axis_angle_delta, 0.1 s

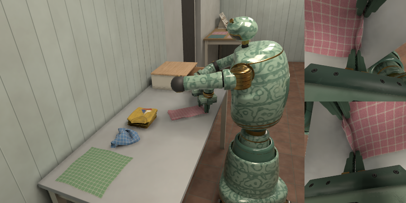R 376 -51 795, -5 13 -99, 79 61 5, 4. L 313 26 795, 10 -9 -99, -80 -60 -3, 3. Base. Camera -20 1388 1558, 43 -79 -43, -89 -44 -9

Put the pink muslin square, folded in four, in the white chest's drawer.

right position: 0.1 0.1 0.1; rotation: -0.77 0.63 0.04 0.5; gripper: 0.0
left position: 0.1 0.1 0.2; rotation: 0.00 1.00 0.02 0.4; gripper: 0.0
base: 0.0 0.0 0.0
